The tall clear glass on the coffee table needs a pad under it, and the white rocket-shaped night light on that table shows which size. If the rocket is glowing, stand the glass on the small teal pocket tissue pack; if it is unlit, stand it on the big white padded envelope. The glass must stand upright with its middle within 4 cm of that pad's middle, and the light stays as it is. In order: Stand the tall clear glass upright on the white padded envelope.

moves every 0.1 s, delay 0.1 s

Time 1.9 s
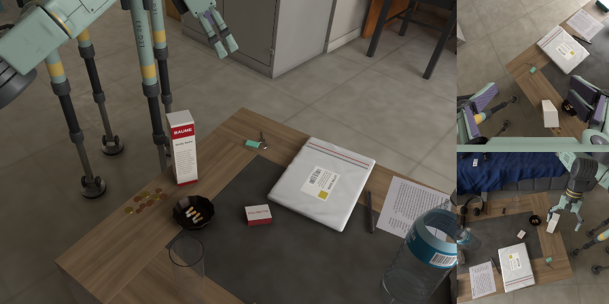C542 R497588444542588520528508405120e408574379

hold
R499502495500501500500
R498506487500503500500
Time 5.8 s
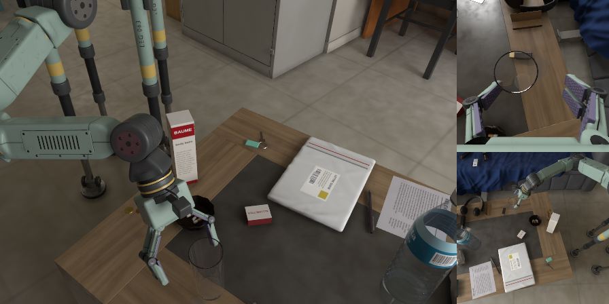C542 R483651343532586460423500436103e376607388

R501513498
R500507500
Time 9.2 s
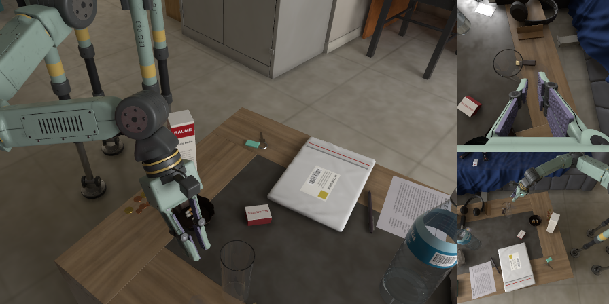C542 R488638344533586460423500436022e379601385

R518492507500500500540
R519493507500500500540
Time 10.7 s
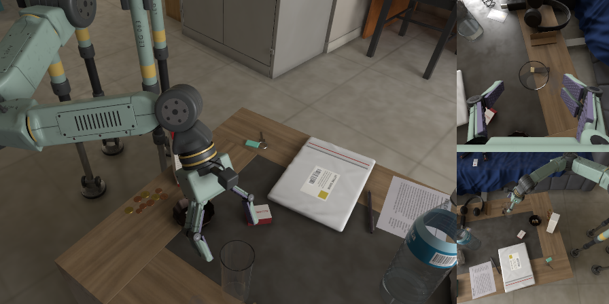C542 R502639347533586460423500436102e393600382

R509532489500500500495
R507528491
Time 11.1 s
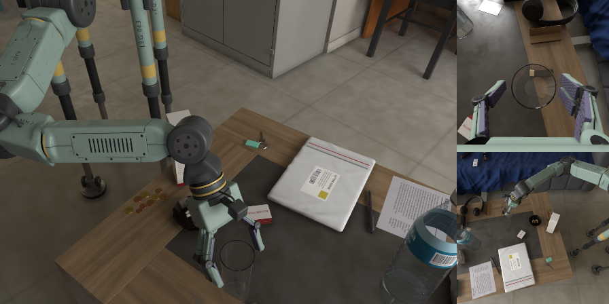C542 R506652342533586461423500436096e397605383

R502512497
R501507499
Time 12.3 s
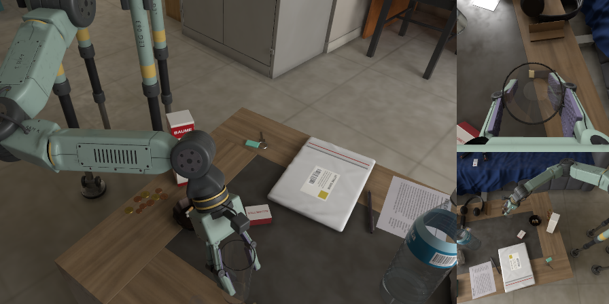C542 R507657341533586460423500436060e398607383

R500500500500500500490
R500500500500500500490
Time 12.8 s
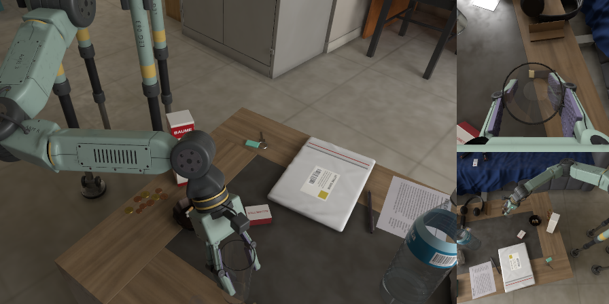C542 R507657341533586460423500436059e398607383

R500473500
R501468500
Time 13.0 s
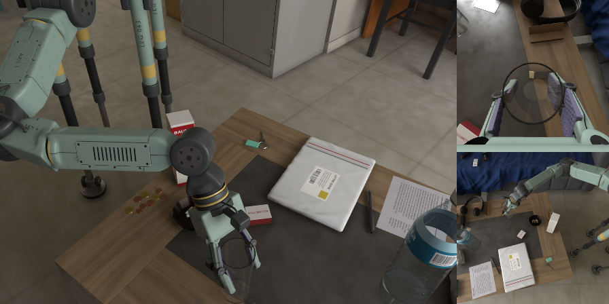C542 R507654341533586460423500436059e398606383

R500471500
R500478500
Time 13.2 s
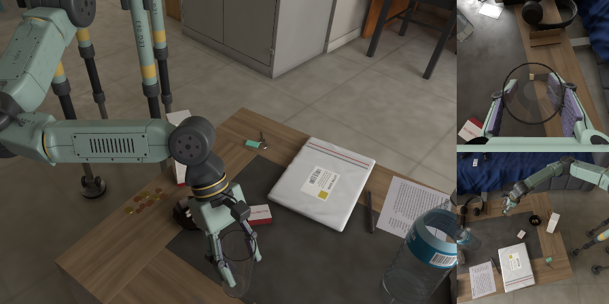C542 R507648341533586460423500436059e398602382

R500489500
hold
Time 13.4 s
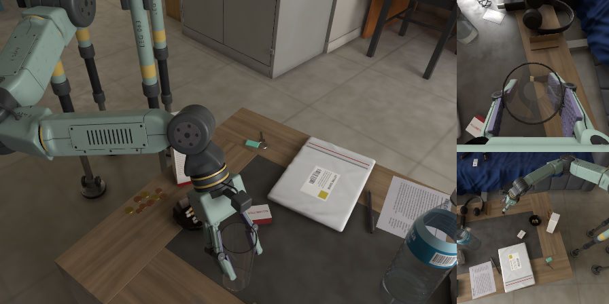C542 R507643341533586460423500436059e398600381

hold
hold
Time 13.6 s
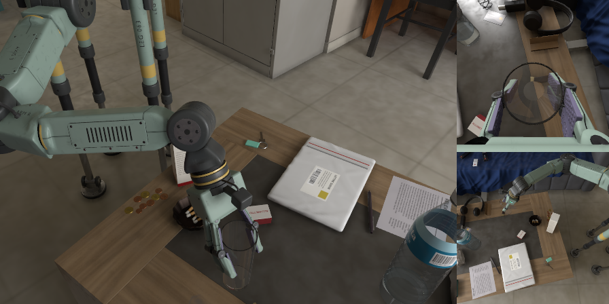C542 R507642341533586460423500436059e398600381

R505497507500499500500
R511494515500497500500
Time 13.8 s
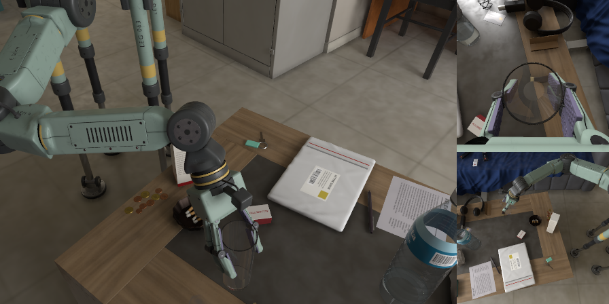C542 R507642341533586460423500436059e398600381

R520491526499494500500
R526490533500492500500
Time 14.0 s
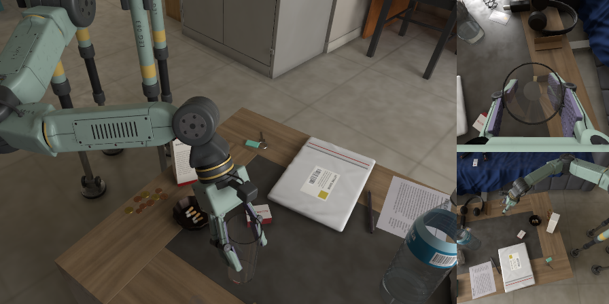C542 R510641345534586461425500434059e400599381

R531491540500489500500
R533492544500487500500
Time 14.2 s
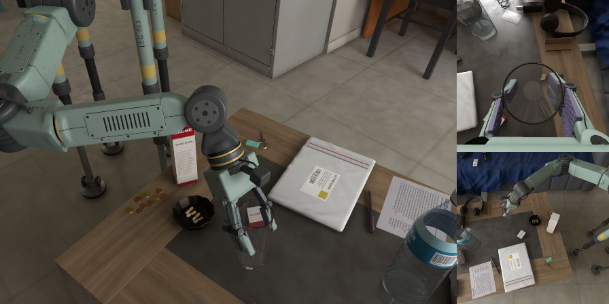C542 R516639353536586463429500429059e403598381

R535494547500485500500
R535495547500484500500
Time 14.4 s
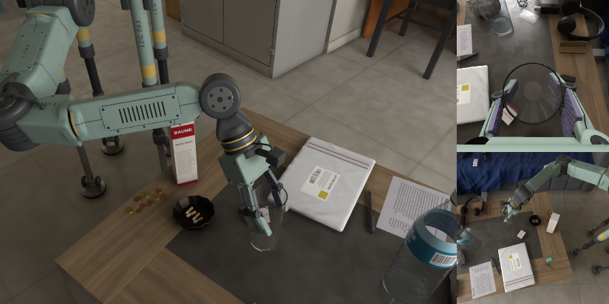C542 R523637362540586467437500423059e408597381

R536496547500484500500
R535498546501484500500
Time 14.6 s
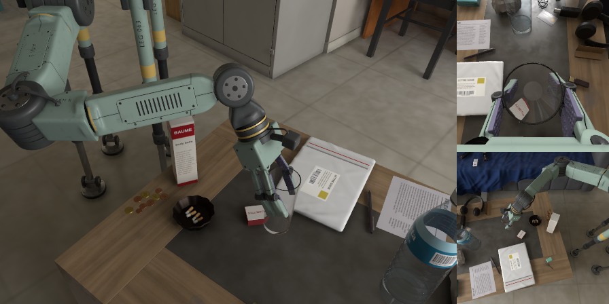C542 R530636372543586472446499416059e413597381

R536499547501483500500
R535500546500483499500
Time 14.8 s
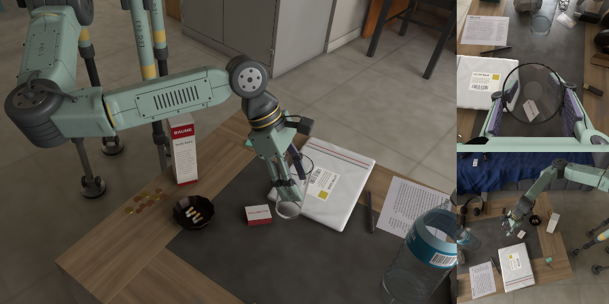C542 R538636382546586478456500410059e420596382

R535501546500483499500
R535504548500484499500
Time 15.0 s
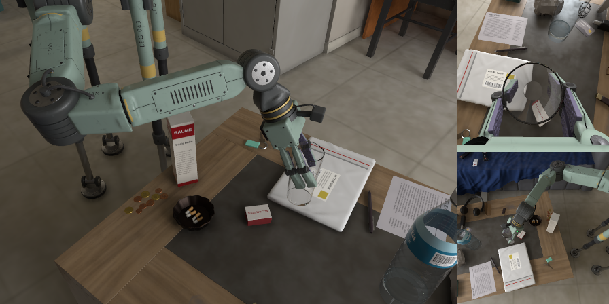C542 R545636391549586483468500405059e426596383

R535506547500485500500
R534508545500486500500
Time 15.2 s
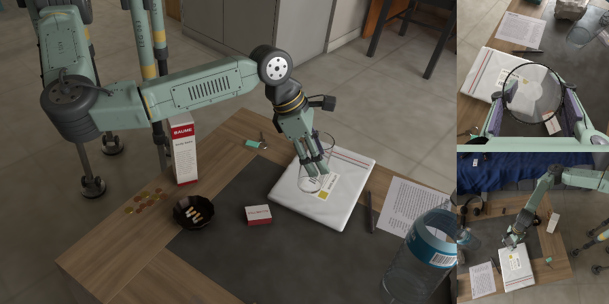C542 R553638401550586489479500402059e433596385

R531510541500488500500
R526512536500491499500
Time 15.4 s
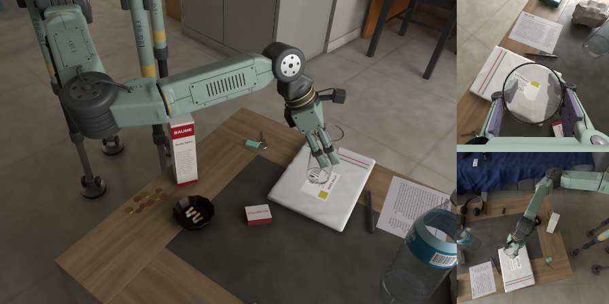C542 R560640411551586494489500401059e441596388

R519510525500494499500
R513508517500496499500
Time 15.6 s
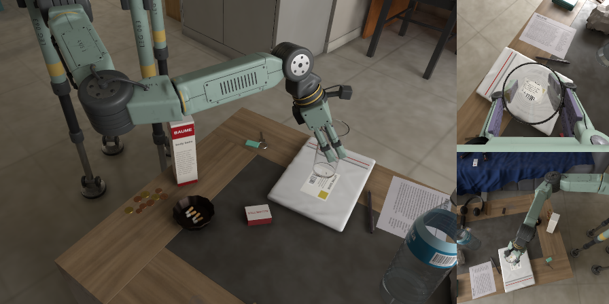C542 R565642418551586497495500400059e447597391

R506504508
hold
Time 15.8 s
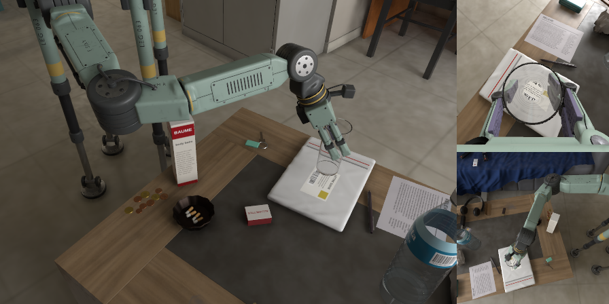C542 R567644421552586498497500400059e450598393

hold
hold
R500507500e500508502
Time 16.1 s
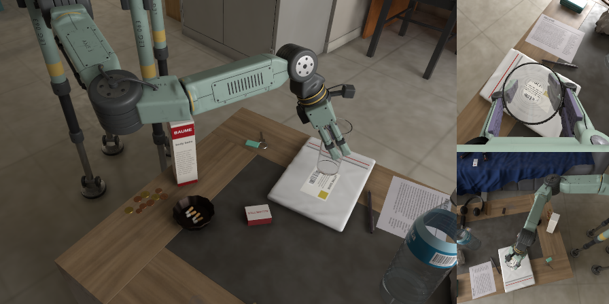C542 R567644421552585498497500400059e450598393

R500515500
R500519500
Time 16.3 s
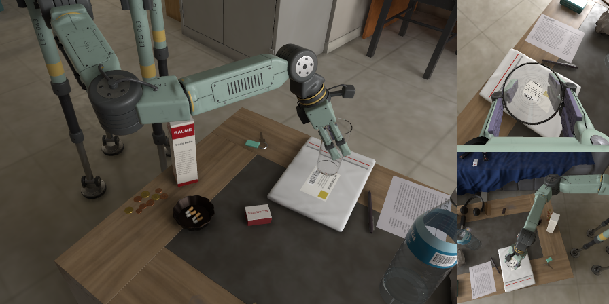C542 R567645421552585498497500400059e450599394

R500515499500500500500
R499512500
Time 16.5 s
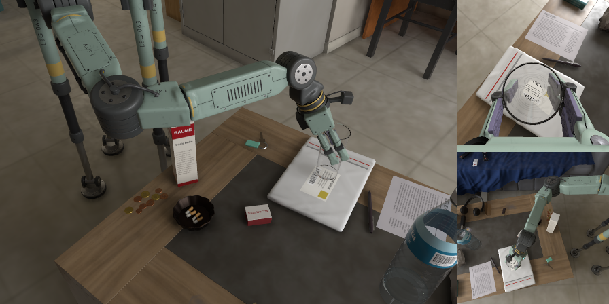C542 R568649421552585498497500400059e450602394

R500509500
R500505500
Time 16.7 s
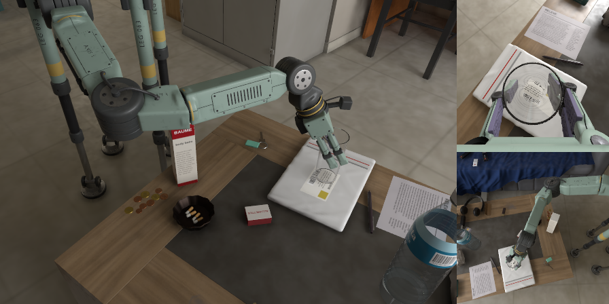C542 R567652421552586498497500400059e450603394

hold
hold
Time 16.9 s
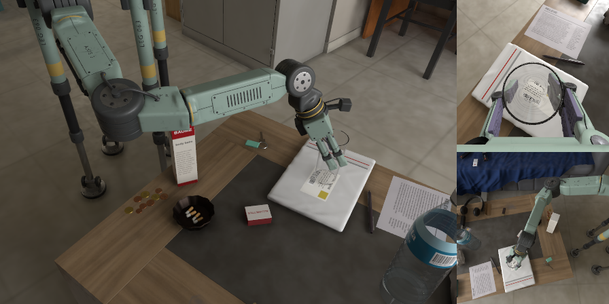C542 R568653421552586499497500400059e450603395

hold
R500502500500500500533
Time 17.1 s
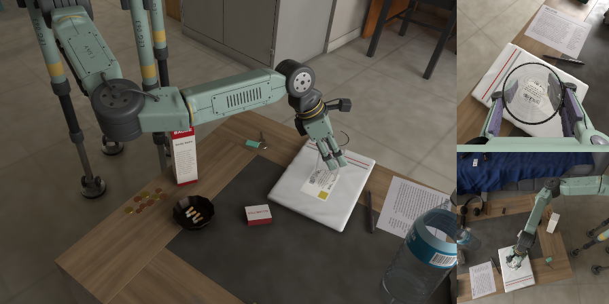C542 R567653421552586499497500400059e449604395

hold
hold
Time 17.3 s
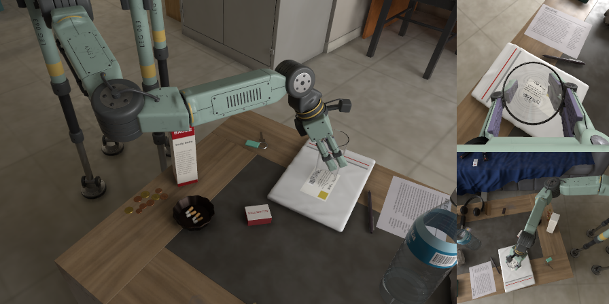C542 R567653421552586499497500400063e449604395

hold
hold
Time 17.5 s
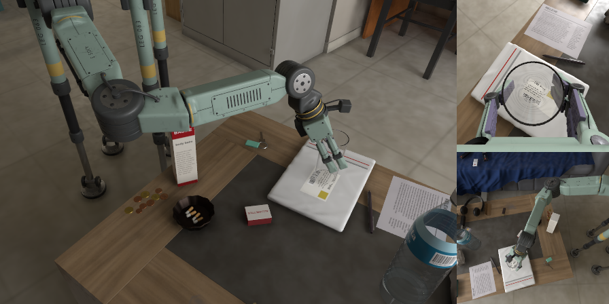C542 R568653421552586499497500400079e449604395

hold
hold
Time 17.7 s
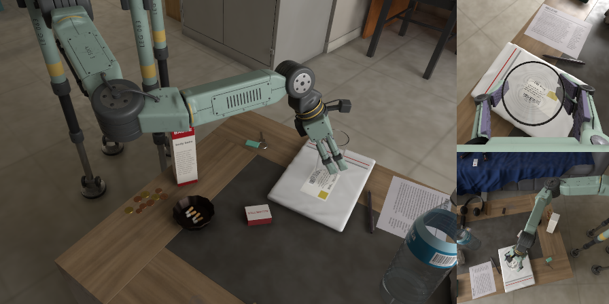C542 R568653421552586499497500400093e449604395

hold
R499496500500500500508
R498489500
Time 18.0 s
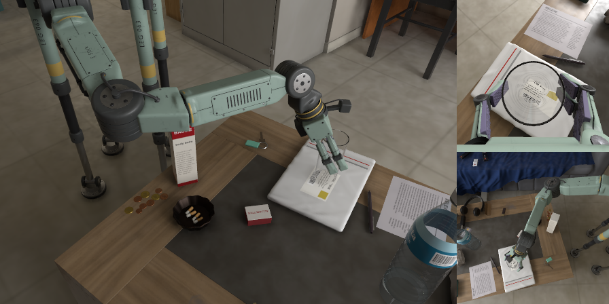C542 R567653421552586499497500400093e449604395

R496479500500500500523
R493470500
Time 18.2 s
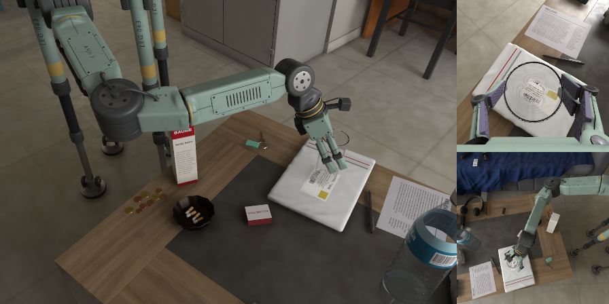C542 R567652421552585499497500400100e449603394

R488462500500500500515
R485457500
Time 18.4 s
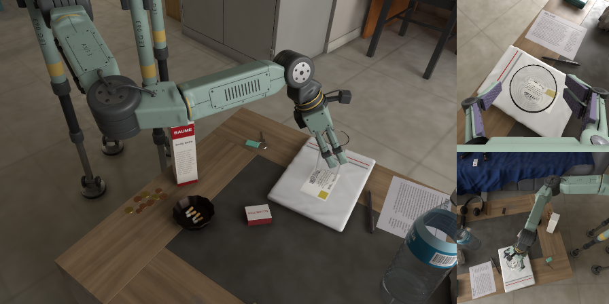C542 R566646421552585499497500400113e448600393

R483457500
R484463501
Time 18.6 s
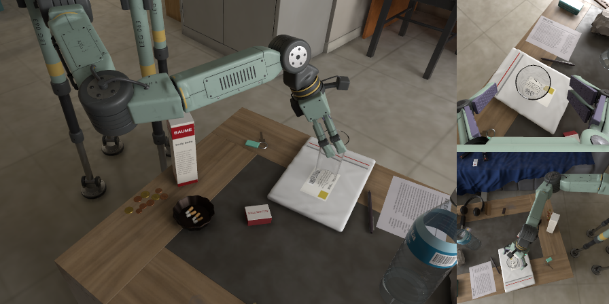C542 R563636421552585499497500400120e446596391

R486470501
R491479500500500501500
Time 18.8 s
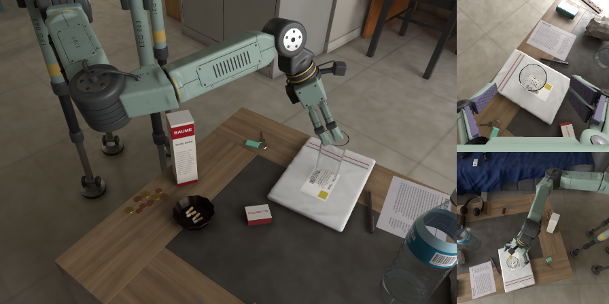C542 R559628421552585498497500400120e444592389

R495488500
R498495500
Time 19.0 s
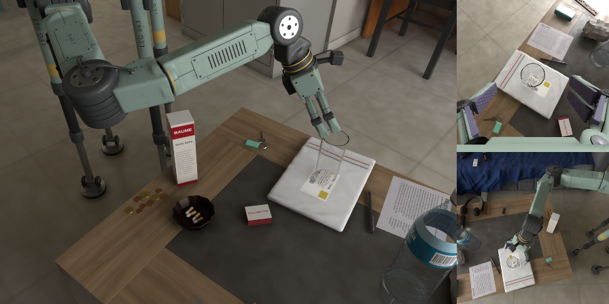C542 R557624421552585498497500400120e443590388

R499499500
R500500500
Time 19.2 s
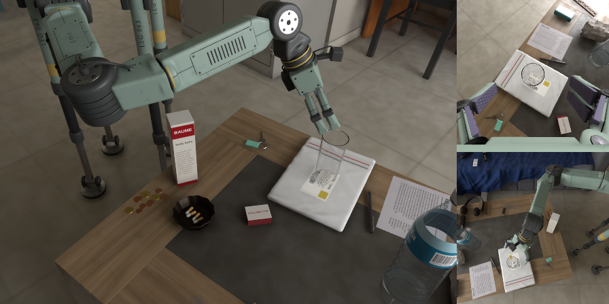C542 R556622421552586498497500400120e443589388

hold
hold
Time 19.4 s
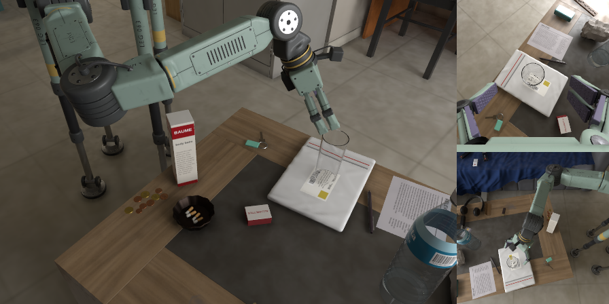C542 R556622421552586498497500400120e443589388

hold
hold
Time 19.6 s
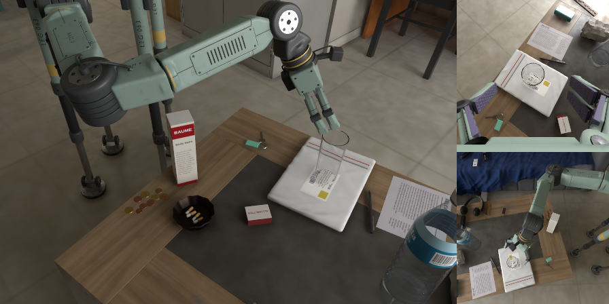C542 R556622421552586498497500400120e443589388

hold
hold
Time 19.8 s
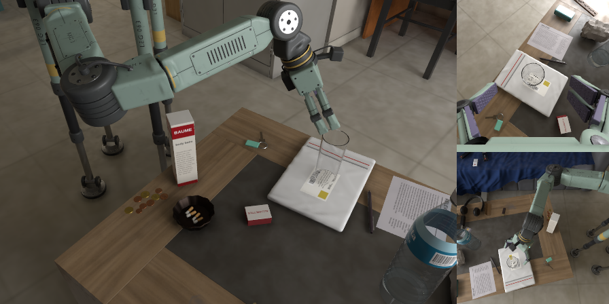C542 R556622421552586498497500400120e443589388

hold
hold
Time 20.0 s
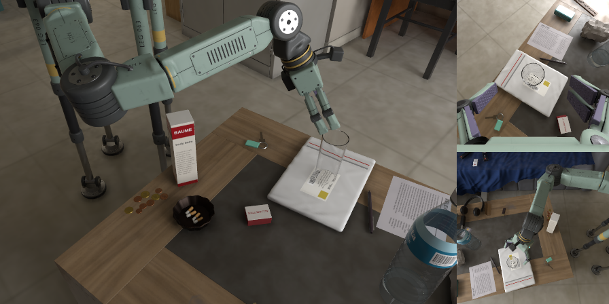C542 R556622421552586498497500400120e443589388

done
